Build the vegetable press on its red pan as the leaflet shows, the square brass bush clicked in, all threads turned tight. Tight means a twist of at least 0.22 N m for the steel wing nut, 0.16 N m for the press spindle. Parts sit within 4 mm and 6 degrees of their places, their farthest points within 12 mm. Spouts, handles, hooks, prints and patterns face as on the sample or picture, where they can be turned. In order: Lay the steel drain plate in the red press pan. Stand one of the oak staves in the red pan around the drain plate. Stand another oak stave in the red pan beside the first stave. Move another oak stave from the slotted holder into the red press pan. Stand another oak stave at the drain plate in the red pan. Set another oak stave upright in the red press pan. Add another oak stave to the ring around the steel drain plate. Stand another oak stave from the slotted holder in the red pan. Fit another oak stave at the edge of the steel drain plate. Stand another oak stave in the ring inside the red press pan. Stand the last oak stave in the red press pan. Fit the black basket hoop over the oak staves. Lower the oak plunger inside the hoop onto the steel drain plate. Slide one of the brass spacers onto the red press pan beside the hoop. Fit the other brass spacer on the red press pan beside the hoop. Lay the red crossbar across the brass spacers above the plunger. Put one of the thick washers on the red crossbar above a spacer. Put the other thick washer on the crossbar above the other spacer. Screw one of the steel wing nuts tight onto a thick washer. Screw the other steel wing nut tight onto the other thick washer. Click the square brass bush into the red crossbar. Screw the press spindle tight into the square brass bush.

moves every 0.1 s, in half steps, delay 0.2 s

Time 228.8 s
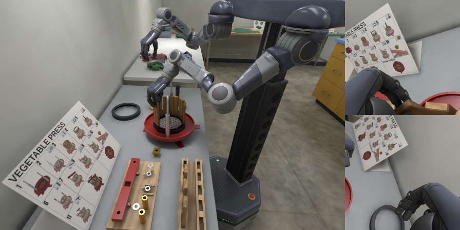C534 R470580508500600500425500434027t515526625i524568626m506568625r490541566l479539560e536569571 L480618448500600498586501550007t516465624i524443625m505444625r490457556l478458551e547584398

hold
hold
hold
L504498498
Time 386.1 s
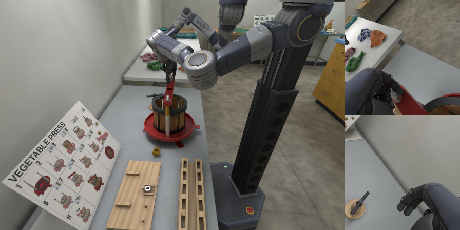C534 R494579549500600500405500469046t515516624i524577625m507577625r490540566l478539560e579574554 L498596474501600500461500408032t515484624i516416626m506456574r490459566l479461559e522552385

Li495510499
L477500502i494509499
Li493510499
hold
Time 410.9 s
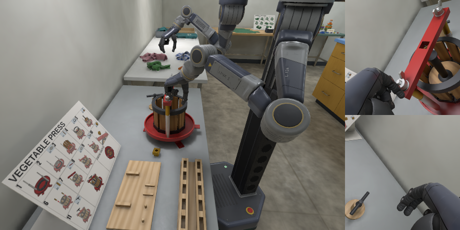C534 R494579549500600500405500469046t515516624i524577625m507577625r490540566l478539560e579574554 L505597420500600500577500436029t515484624i515423626m506456574r490460566l479461559e568568342

L476502489i497492500e489490495
L482502488i497488500
Li496485500
Li496482501
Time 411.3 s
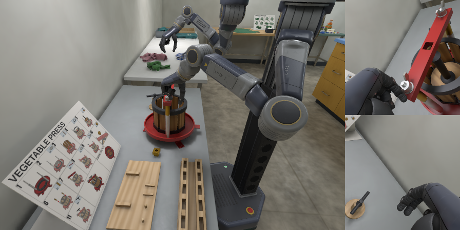C534 R495579549500600500405499469046t515516624i524577625m507577625r490540566l478539560e579574554 L502596420500600501576500435024t515484624i518433625m506456574r490460566l479461559e566567342

L482502488i495480501
L475504491i495479501
L467504492i494477500
L467504492i494474500
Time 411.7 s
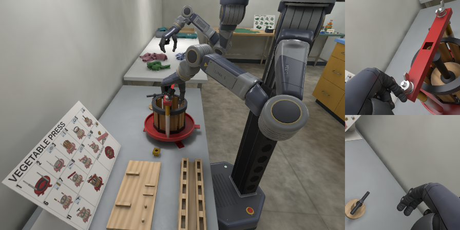C534 R495579549500600500405499469046t515516624i524577625m507577625r490540566l478539560e579574554 L502596420500600501576500435025t515484624i518432624m506456574r490460566l479461559e566566341

Li493471500
Li492468499
Li492465499
Li491463498
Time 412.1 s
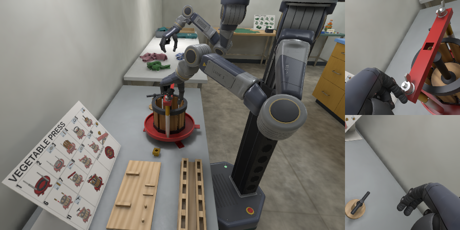C534 R495579549499600500405499469046t515516624i524577625m507577625r490540566l478539560e579574554 L502596420500600501575500434023t515484624i518435624m506456574r490460566l479461559e564566342

Li490461497
Li489460496
Li488459495
hold
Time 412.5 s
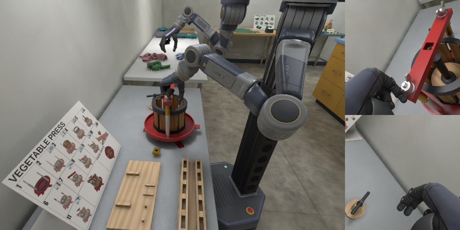C534 R495579549499600500405499469046t515516624i524577625m507577625r490540566l478539560e579574554 L502596420500600501575500434024t515484624i517433625m506456574r490460566l479461559e564566342

hold
Li488460494
hold
hold
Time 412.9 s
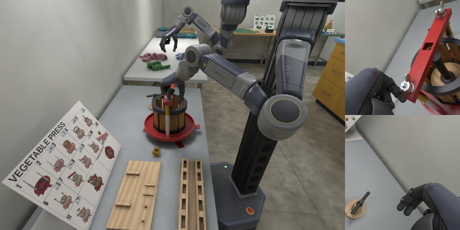C534 R495579549499600500405499469046t515516624i524577625m507577625r490540566l478539560e579574554 L502596420500600501575500434025t515484624i515432625m506456574r490460566l479461559e564566342

Li489460494
hold
hold
hold
hold
Li490460494
hold
hold
hold
hold
hold
hold
hold
hold
Li491460494
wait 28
R483506482500502500500e489514488 L488502492
R473510461500504500500e472528474 L507502493
R464516438501508498500e454540460 L514500497
R460518419501510498500e453534462 L513494502
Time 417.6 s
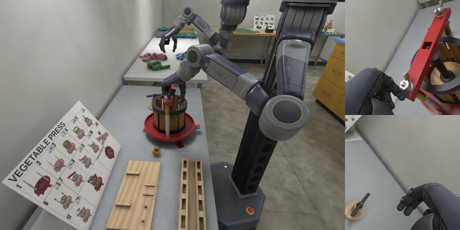C534 R494579546499600500405499470046t515516624i524577625m507577625r490540566l478539560e578575553 L504597420500600500576500435029t515484624i514424625m506456574r490460566l479461559e565567342

R460520409500510500500 L507478507i495476495
R462520405500510500500 L500462507i496482496
R463522404500512500500 L497460501i497487497
R464522402499512502500 L498470492501496503500i498491498
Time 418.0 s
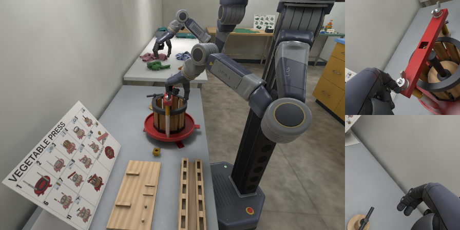C534 R485583528500600500403500477046t515516624i524577625m507577625r490540566l478539560e568582546 L507595419501600500577499436037t515484624i512409624m506456574r490460566l479461559e568567341

R466522399499510502500e453506481 L507478476500494500500i502515503
R470522396500510500500e449502483 L514478454500488500500i504521503
R473522399500510500500e443500477 L518472433500484500500i504521502
R475524397499510502500e442500471 L519468417500480500500i502513501
